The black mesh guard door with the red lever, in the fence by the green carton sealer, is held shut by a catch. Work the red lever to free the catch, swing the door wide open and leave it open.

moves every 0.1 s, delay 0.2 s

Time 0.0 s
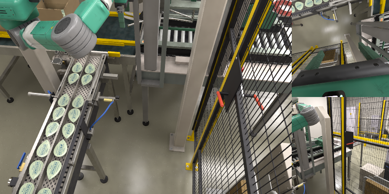C554 R475649463500600500513500599110e444609384

hold
B495500505
B484500516
B475500526
B475501526
B486501515
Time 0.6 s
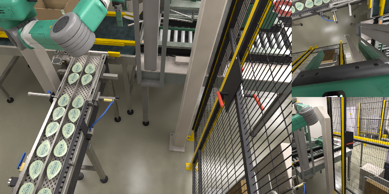C554 R469649467500600500509500600110e441609387

hold
hold
hold
hold
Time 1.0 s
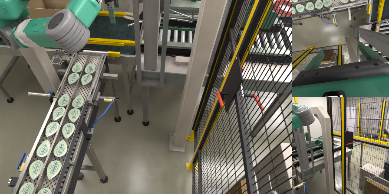C554 R464649470500600500506500600110e438609390

hold
hold
R508504493498497497460
R518509486497493494460
R530515476494487490460
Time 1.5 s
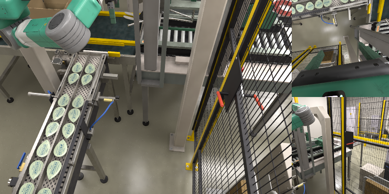C554 R464649470500600500507500600110e439609390

R539518469491483488467
R546520462487480486500e493507486
R549520459486479485500e490505485
R550520458485478485500e489505484
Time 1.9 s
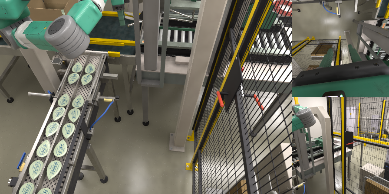C554 R474654462512599494492507599045e438613386

R551521458484478485500e490507485
R551520458483478486500e490507485
R550519459482478486500e490507486
R551519458481478486500e490508486
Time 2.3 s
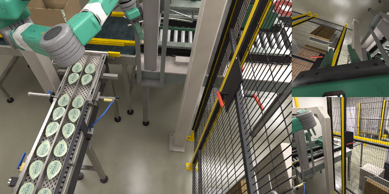C554 R494662446533592481468530590045e434616380

R551519458480478486500e490508487
R551519459480479487500e491508488
R550518459479479487500
R549517460478479487500
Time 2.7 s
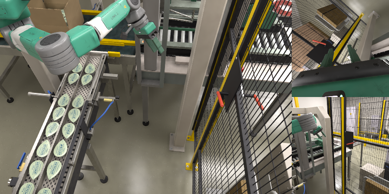C554 R513670430555579473452556567045e431619376

R549517459477480487500
R548517460477481487500e498514494
R547517461476481488500
R547517461475482488500
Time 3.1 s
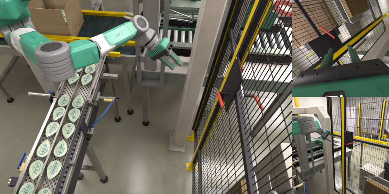C554 R533677414574560470449579533045e429624372

R546517462475483488500
R540514467477485489500
R533512472479488491500e505524502
R524509479484491493500e506521503
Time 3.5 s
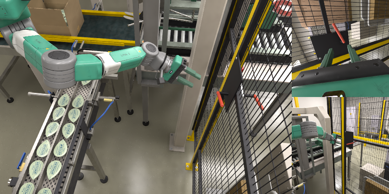C554 R551683398588539473458591494045e430632371

R518508485488494495500e506517502
R509505492494497497500e503511502
R504502497
hold
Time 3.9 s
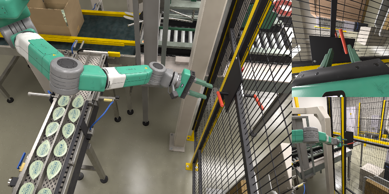C554 R562687389594524477469590468045e432640372

hold
hold
R511506492
R523513485499500500490
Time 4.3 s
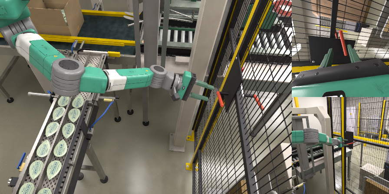C554 R563688388595523478471589466045e432641372

R531514484
R532510489
R528506493
R520505496
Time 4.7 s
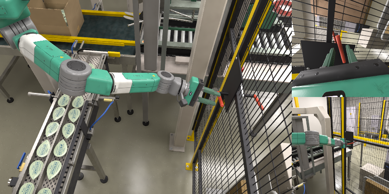C554 R571692383595523478471589465035e436646377

R510503498
hold
hold
R500500500500500500465
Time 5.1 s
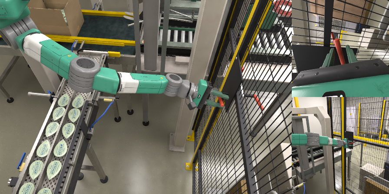C554 R578694382595523478471589465035e442651384

hold
hold
hold
hold
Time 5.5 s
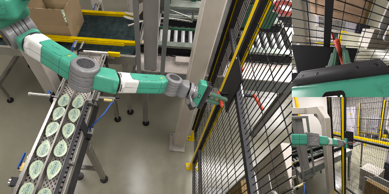C554 R578694382595523478471589466013e442651384

hold
R500503499506500499500
R500506498512500498500
R500509498518500498500
R500511498520500497500
R500512499522500497500
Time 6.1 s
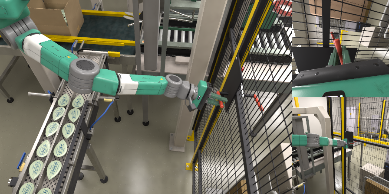C554 R578695381595523479472592472013e441653383

R500512500522500497500
R501512501522500498500
R501512501522501498500
R501512502523501498500
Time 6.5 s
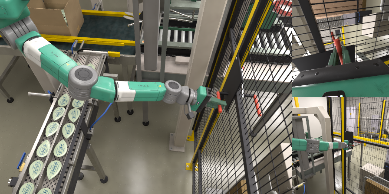C554 R578700381596524487476597498013e439661382

R501512503522501498500
R501511504522501498500
R501511505522501498500
R501510505521501498500
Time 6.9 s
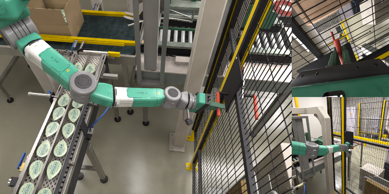C554 R578704382597523494479594526013e437670384

R500508505518501498500
R495505504512500499500
R488501503505499500500
R477499502502497500500
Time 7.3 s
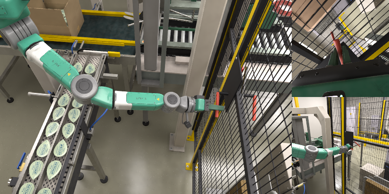C554 R578709384598521500482585550013e437676387

R467499502501495500500
R456498502500493500500
R449498500499491500500
R446496498496490500500
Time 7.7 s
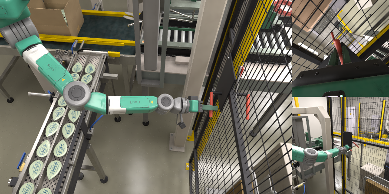C554 R568709385598521505480583552013e424678374

R446494495492490500500
R447492492489490499500
R447491491487490499500
R447491489486490498500
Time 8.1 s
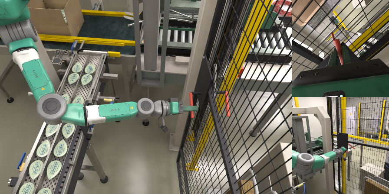C554 R548708384597522514474586544013e408676363

R446490487486490498500
R447490486486490497500
R448489485485490497500
R448489483483490496500
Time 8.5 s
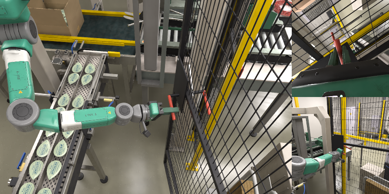C554 R524705379594523523472594521013e383668352

R448489482484490495500
R448489481484490495500e448496501
R449489479484491494500
R449489478485491494500
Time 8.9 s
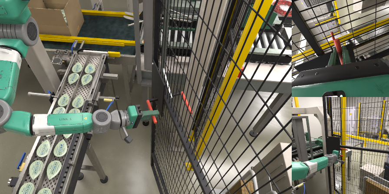C554 R505702373592524530475597499013e368664350

R449490477486491494500
R449490475487492493500
R450491474488492493500
R451492472489492493500
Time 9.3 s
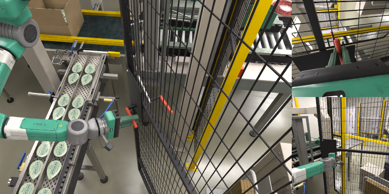C554 R482697364589524539486595473013e344665354

R452492471490492493500
R454494469493493495500
R457496469495493496500
R464498472498494498500
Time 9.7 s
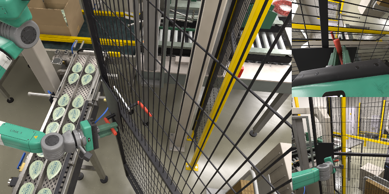C554 R465695355586523546497591460013e335667358

R471499476500495499500
R480499482501497500500
R487499488501499500500
R494499494
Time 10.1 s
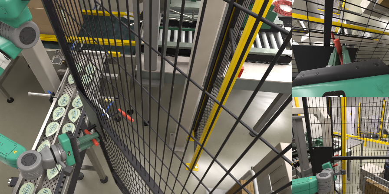C554 R450694344581523554504589455013e331668360

hold
hold
R500499499501501500532
hold
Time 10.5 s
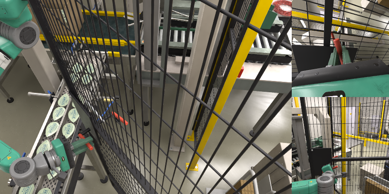C554 R446694341580523556505589455013e332667360

hold
hold
R499500499
R493498494
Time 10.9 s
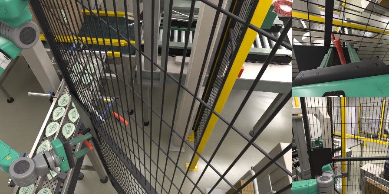C554 R446694341580523555505590456045e331667360

R484496489
R474493482
R468491478
R467491477e491490502
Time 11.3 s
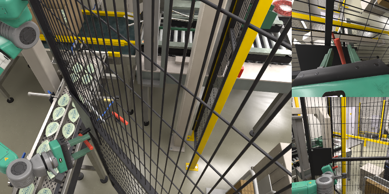C554 R444693339580523555505590456045e330667361

R469492479e493490501
R475493483
R482494487
R491497493
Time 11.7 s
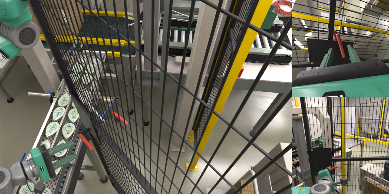C554 R431690330580523555505590456045e327664362

hold
hold
R500500501
hold
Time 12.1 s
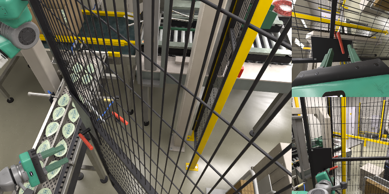C554 R426688327580523555505590456045e326662362

hold
hold
hold
hold
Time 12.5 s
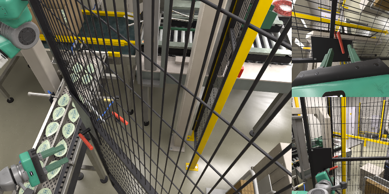C554 R426688327580523555505590456045e326662362

hold
hold
hold
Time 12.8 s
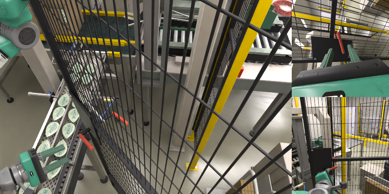C554 R426688327580523555505590456045e326662362

hold
hold
hold
hold
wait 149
done
